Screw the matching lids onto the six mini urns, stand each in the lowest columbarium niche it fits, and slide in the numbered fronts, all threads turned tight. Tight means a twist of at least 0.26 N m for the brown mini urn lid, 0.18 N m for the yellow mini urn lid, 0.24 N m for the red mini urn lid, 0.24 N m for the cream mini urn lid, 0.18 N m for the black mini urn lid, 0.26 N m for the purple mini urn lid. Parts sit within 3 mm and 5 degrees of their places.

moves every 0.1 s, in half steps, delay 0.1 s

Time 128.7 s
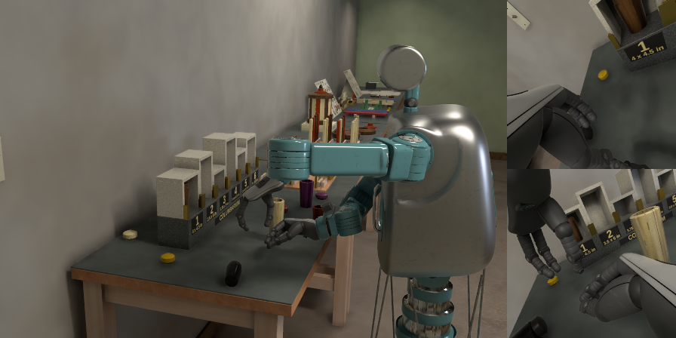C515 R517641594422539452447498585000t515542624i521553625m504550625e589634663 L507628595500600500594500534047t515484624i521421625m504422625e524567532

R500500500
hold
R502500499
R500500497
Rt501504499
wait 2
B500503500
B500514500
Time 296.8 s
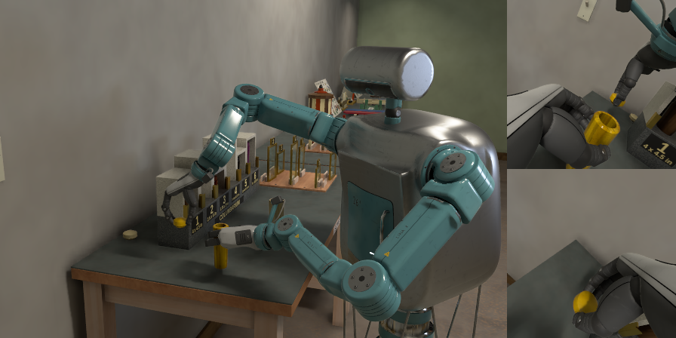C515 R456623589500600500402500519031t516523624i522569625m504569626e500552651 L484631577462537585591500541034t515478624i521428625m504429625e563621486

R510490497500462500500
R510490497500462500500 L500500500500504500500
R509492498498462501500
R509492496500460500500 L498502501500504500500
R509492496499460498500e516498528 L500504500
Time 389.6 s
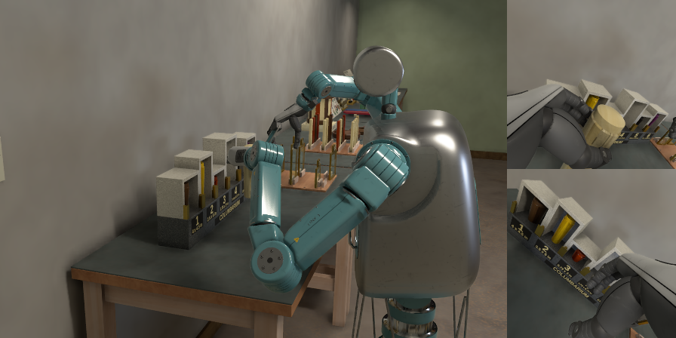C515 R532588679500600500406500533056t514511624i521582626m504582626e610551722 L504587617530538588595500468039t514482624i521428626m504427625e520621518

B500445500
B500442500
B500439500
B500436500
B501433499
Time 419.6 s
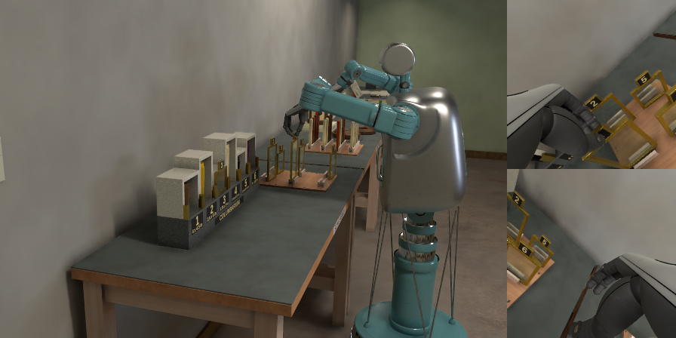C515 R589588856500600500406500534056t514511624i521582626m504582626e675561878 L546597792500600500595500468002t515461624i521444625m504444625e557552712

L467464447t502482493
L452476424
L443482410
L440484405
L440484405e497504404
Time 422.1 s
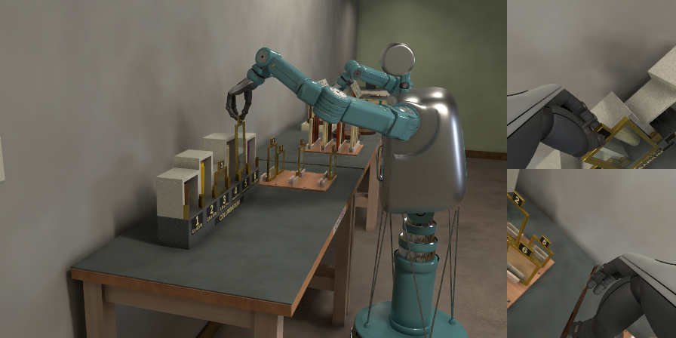C515 R588588855500600500406500534056t514511624i521582626m504582626e674561878 L492570707500600500595500469002t516462624i521444625m505445625e563553654

L489494506503504508500
L483494508503506510500
L479496509504506512500
L482504509503504508500
L488514504
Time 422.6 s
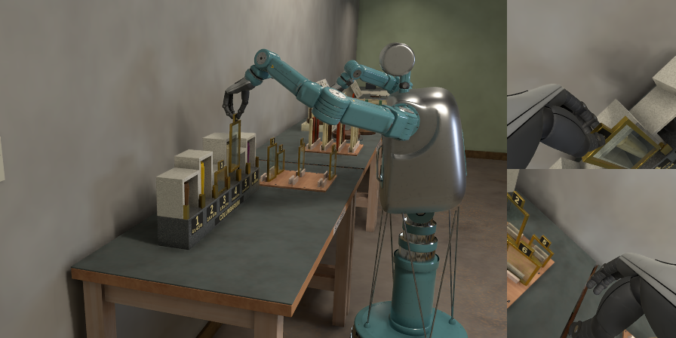C515 R589588855500600500406500534056t514511624i521582626m504582626e674561878 L488570709492600503593508465002t516462624i521444625m505445625e563555654

L494520502
L498522501
L498528501499500498500
L496532501498500494500e497504502
L494534502497500492500e496502505
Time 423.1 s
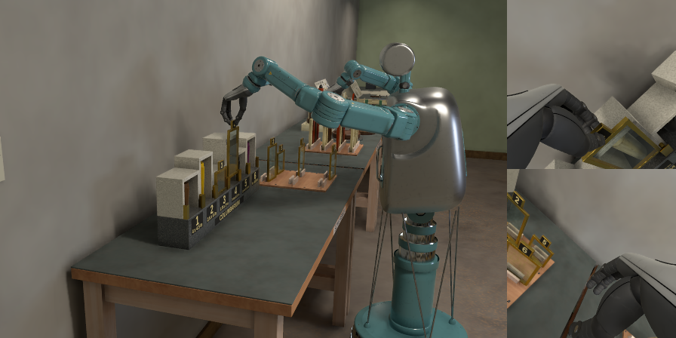C515 R589588855500600500406500534056t514511624i521582626m504582626e674561878 L486577709494600502593506465002t516462624i521444625m505445625e562557654

L495532504497500492500
L497526502498500494500
L500516500
L502508499
hold
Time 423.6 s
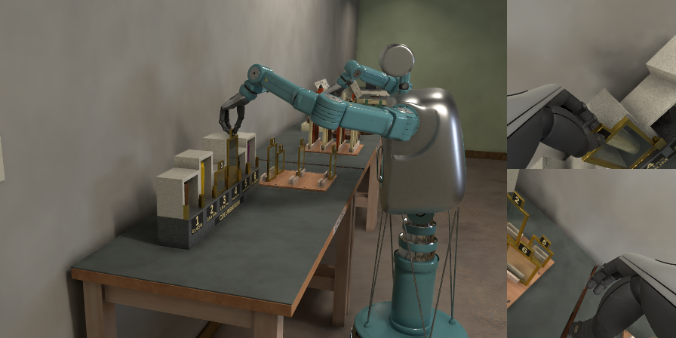C515 R589588855500600500406500534056t514511624i521582626m504582626e674562878 L486583709498600501594502465002t515462624i521444625m505445625e561558655

hold
Lt500487495i500509496m500506497
Lt500495499i500503499m500502499
Lt500501500i500499500m500499500
Lt500501500i499498500m500498500
Lt500501500i500498500m500498500
L500500500t500502500i500498500m500498500
L500488500t500505500i500494500m500494500
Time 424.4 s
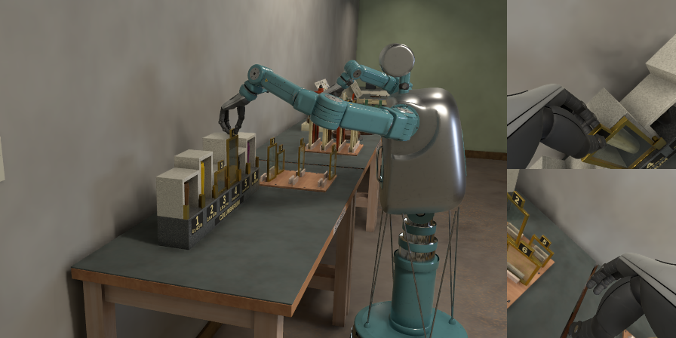C515 R589588855500600500406500534056t514511624i521582626m504582626e674562878 L486583709498600501594502465007t515465624i521442625m504442625e561558655

L500472500t500506500i500494500m500493500
L501454504t500505500
L505448514
L515468539
L523494563
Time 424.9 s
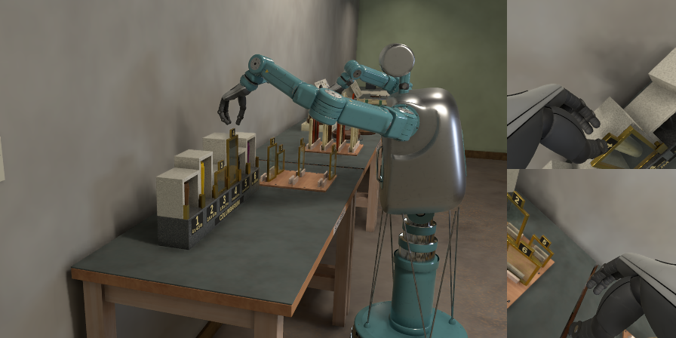C515 R589588855500600500406500534056t514511624i521582626m504582626e674562878 L487574713498600501594502465020t515471624i521436625m504435625e560554659

L530510585e489492531
L536516596e488488540
L539520601500502500500
L539524601
R500500500 L538524599500502500500
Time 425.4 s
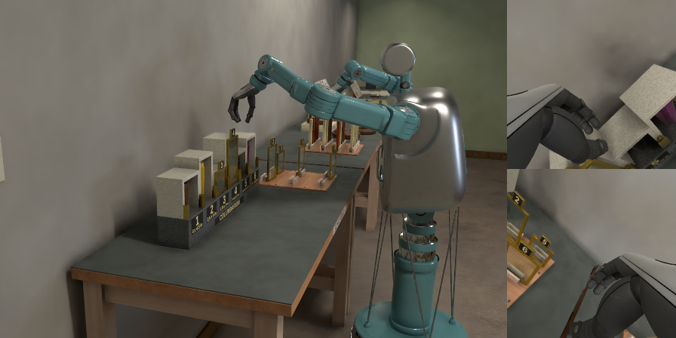C515 R589588855501600500406501534056t514511624i521582626m504582626e674561878 L496578738498600500593502464020t515471624i521436625m504435625e557553669

L541526600
L543528598501502502500e489500559
L541530597501504502500e492498562
L541532597e494500568
L541534597502502499500e496504574
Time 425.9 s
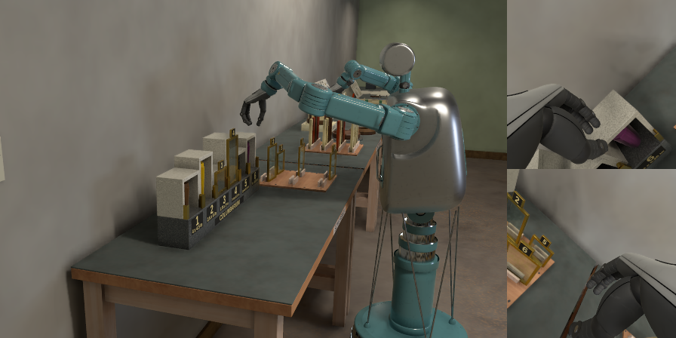C515 R589588855500600500406500534056t514511624i521582626m504582626e674562878 L507586764498600501593502462020t515471624i521436625m504435625e554553686

L540534595502502499500e500504576
L542536594
L543538593499502498500
L543540593499504498500
L541540587
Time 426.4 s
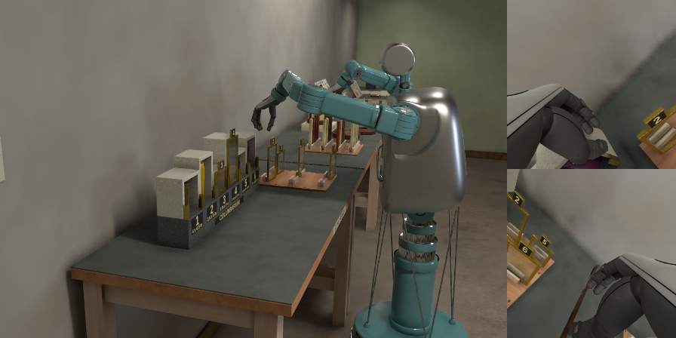C515 R589588855501600500406500534056t514511624i521582626m504582626e675561878 L518596789499600500592501460020t515471624i521436625m504435625e555556707

L538536579500500500500
L529528558499500498500
L519518538
L508508517
hold
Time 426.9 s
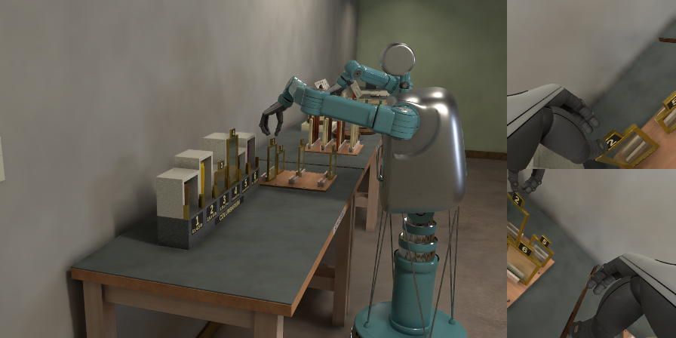C515 R589588855500600500406500534056t514511624i521582626m504582626e675561878 L524602803500600499592500460020t515471624i521436625m504435625e558559720

hold
hold
L502508499e499496496
L502518499
L502528499502502499500
L500536500
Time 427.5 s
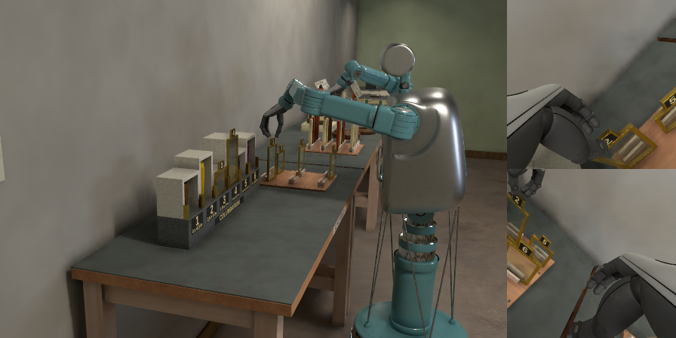C515 R589588855500600500406500534056t514511624i521582626m504582626e675561878 L524605803500600500591500460020t515471624i521436625m504435625e558560720

L500532500
L500524500
L500512500
hold
hold
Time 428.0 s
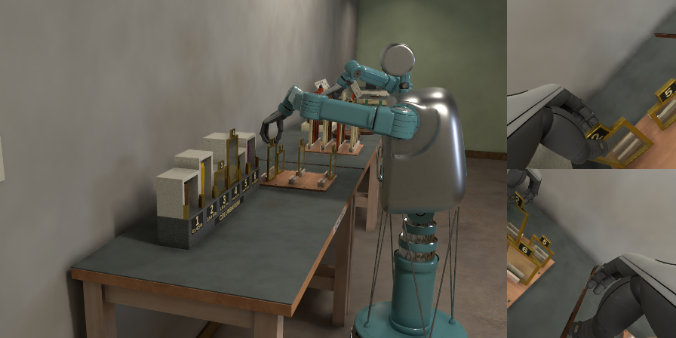C515 R589588855500600500406500534056t514511624i521582626m504582626e675561878 L524611803501600500591500459020t515471624i521436625m504435625e557563719

Lt500497500i500502500m500502500
L500500500500498500500t500494500i500504500m500505500
hold
Lt500495500i500504500m500505500
Lt500495500i500504500m500505500
Lt500496500i500504500m500505500
Lt500495500i500504500m500505500
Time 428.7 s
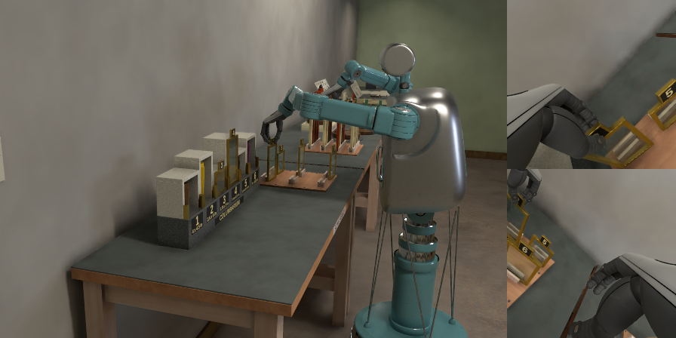C515 R589588855500600500406500534056t514511624i521582626m504582626e675561878 L524611803501600500592500460006t515463625i521442625m504442625e557563719

L500498500t500500499i500505500m500500499
L500488500t500495498i500502499m500502499
L500476500500502500500t501488496i500505498m500503498
L500460500t502481494i499508496m500506498
L499450498t502482493i499510496m500506497
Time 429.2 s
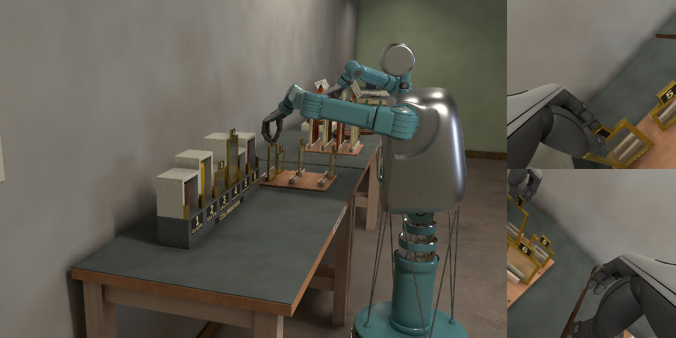C515 R589588855500600500406500534056t514511624i521582626m504582626e675561878 L524607803501600500591500459003t515462624i521444625m504444625e557561719

L497450492500502500500m500507497
L494460482500508500500t501484494i500511496
L488476469500512500500e488488461
L486490463500516500500e485492454
L499492473
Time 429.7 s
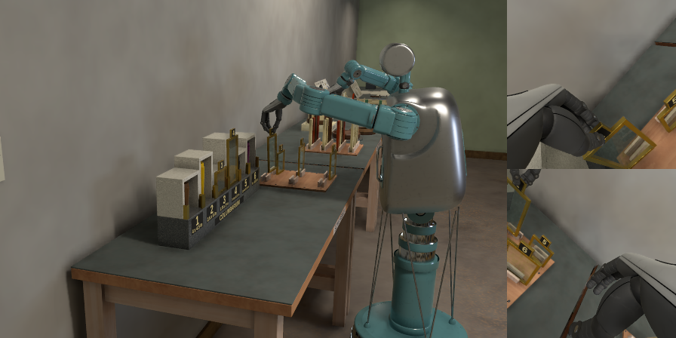C515 R589588855500600500406500534056t514511624i521582626m504582626e675561878 L523598798500600500589500454002t515461624i522444625m504444625e556557712

L519488488500502500500
L542478508500492500500
L555474519500486500500
L549478521500486500500
L534484514500490500500
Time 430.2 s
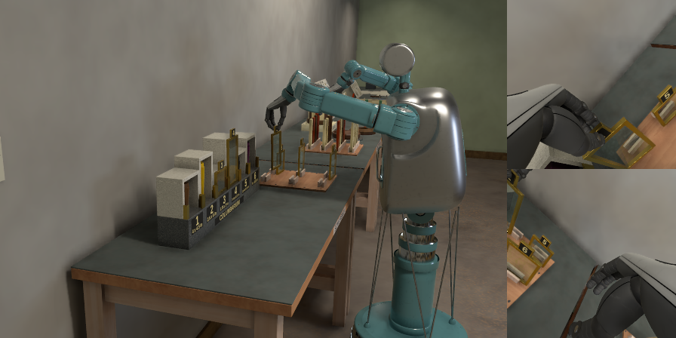C515 R589588855500600500406500534056t514511624i521582626m504582626e675561878 L529594797500600501589500455002t515461624i522444625m504444625e557554713

L515492506
hold
hold
hold
B500501500
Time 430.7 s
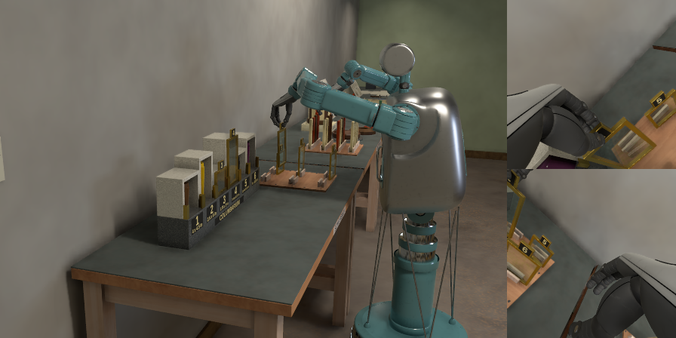C515 R589588855500600500406500534056t514511624i521582626m504582626e675561878 L534592799500600501591500459002t515461624i522444625m504444625e558552715

B500510501
B499525502
L498498494500500500500 B499539503
B499547503
B499545503
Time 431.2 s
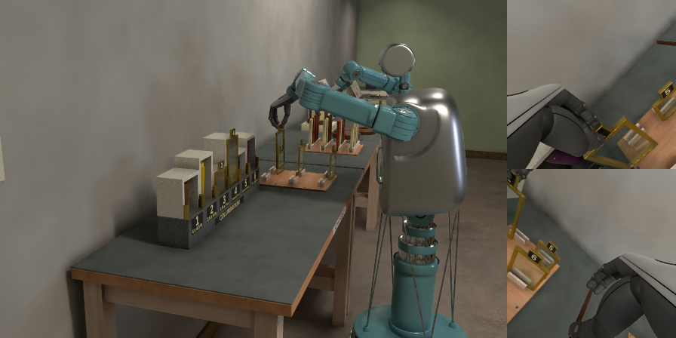C515 R584588843500600500406500533056t514511624i521582626m504582626e669561864 L530592787500600500592500460002t515461624i522444625m504444625e554552700

B499535502
B499519501
hold
hold
hold
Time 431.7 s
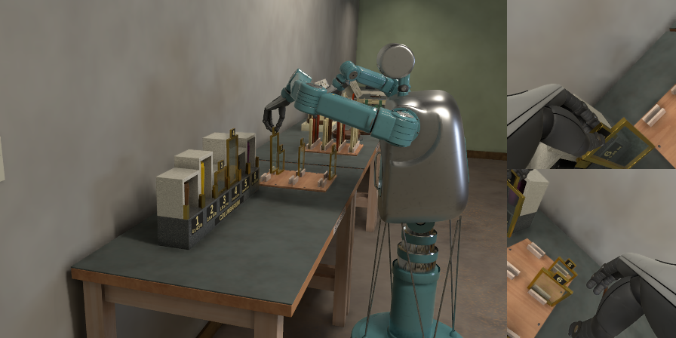C515 R580588830501600500405500533056t514511624i521582626m504582626e666561854 L526592774500600500592500460002t515461624i522444625m504444625e551552690

hold
hold
hold
L499498498
L495496486
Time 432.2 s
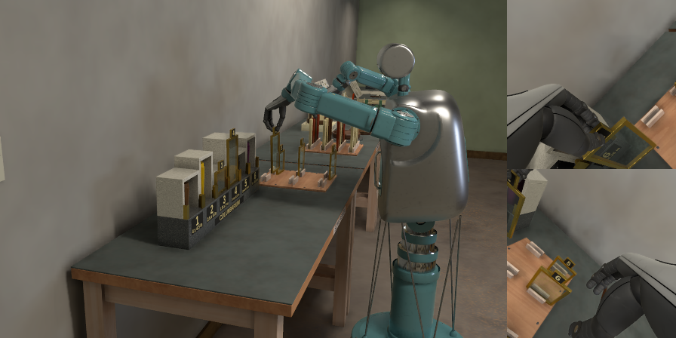C515 R580588831500600500405500533056t514511624i521582626m504582626e666561855 L526592774500600500592500460002t515461624i522444625m504444625e551552691

L490494470
L477488444
L468484422
L463482405i498511495
L462482398e489498403
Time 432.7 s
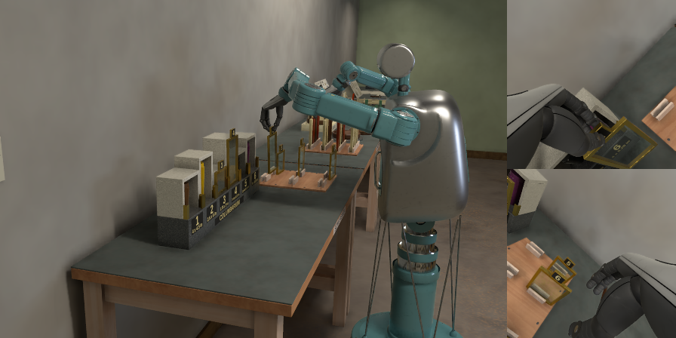C515 R580588831500600500405500533056t514511624i521582626m504582626e666561855 L520590761500600501592500460002t515461624i522444625m504444625e547553675

L462480398e497492404
L462480398499498498500
L464480397
L463482395500498500500
L464482397500498500500
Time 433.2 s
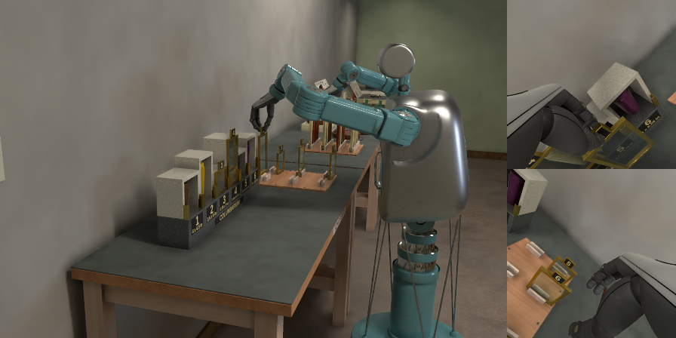C515 R580588831500600500405500533056t514511624i521582626m504582626e666561855 L511585733500600501592500461002t515461624i520444625m504444625e548553650

L464480397499496498500
L462480398e522502430
L462482398500498500500e523502432
L462482398500496500500e527506439
L461484396e524510446
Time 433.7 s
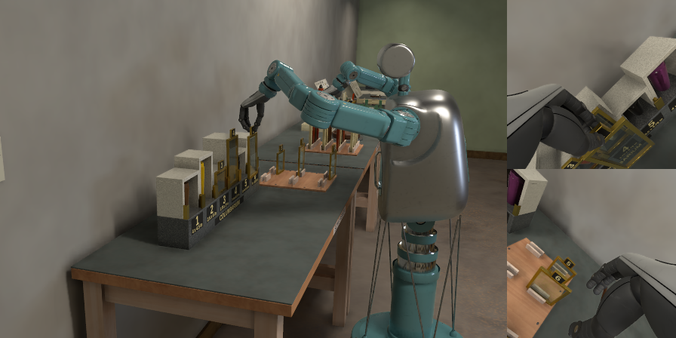C515 R580588831500600500405500533056t514511624i521582626m504582626e666562855 L501581706501600501593500463002t515461624i520444625m504444625e555555632

L459482398498496501500e525508453
L458484399e522508460
L456484400500496500500e520508467
L455486401e516506475
L452486401e512502483
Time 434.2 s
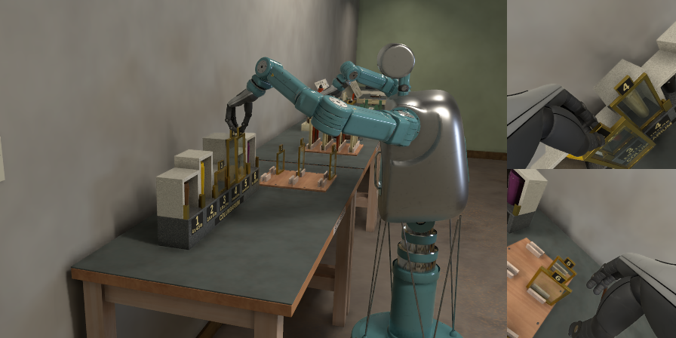C515 R580588831500600500405500533056t514511624i521582626m504582626e666561855 L492577681500600501594500466002t515461624i520444625m504444625e560557623

L451486404498498501500e506500491
L452488411498496501500e498498501
L452492424t500484494i500511496e497494510
L459500453
L468502482
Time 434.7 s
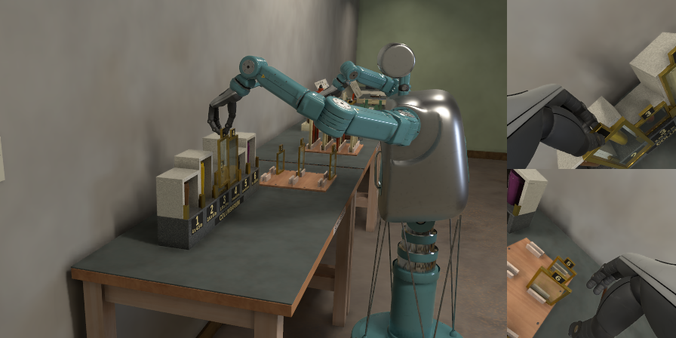C515 R580588831500600500405500533056t514511624i521582626m504582626e666561855 L478574655501600501595500468002t515461624i520444625m504444625e560557622

L483500498
hold
L500498500
hold
hold
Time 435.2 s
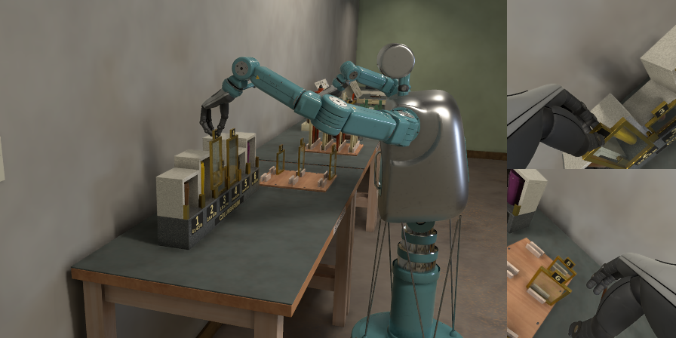C515 R580588831500600500405500533056t514511624i521582626m504582626e666561855 L475575654500600500595500468002t515461624i520444625m504444625e559557624

L495498504502502503500
L488498504503504508500
L482500506503504508500
L478502507503504508500
L480508507
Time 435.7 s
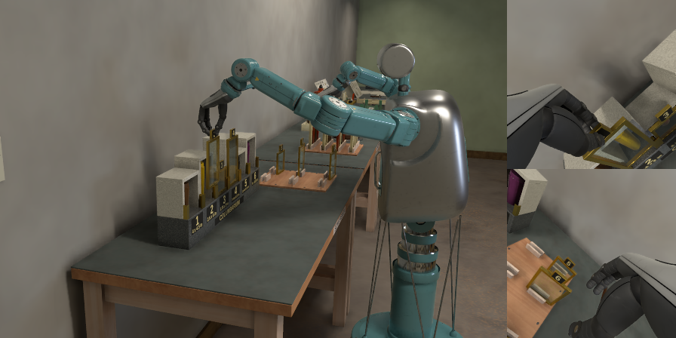C515 R580588831500600500405500533056t514511624i521582626m504582626e666561855 L472575655496600502594505466002t515461624i520444625m504444625e558557625

L486514505
L495520504
L500524500
L499528498500500497500
L496532501498500494500
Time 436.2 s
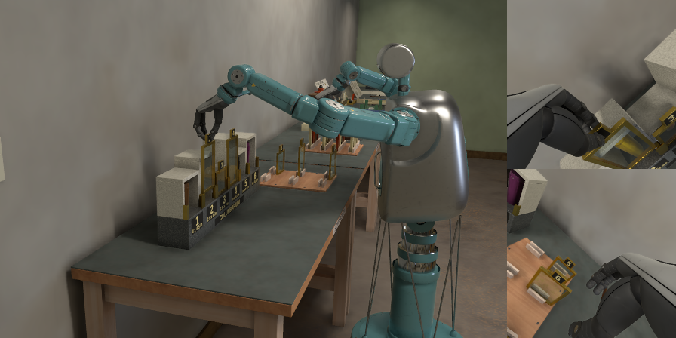C515 R580588831500600500405500533056t514511624i521582626m504582626e666561855 L470580656495600503594506465002t515461624i520444625m504444625e558560625

L494534505496502491500
L495532504497500490500
L498526501498500494500
L500516500
L500506500500500500500
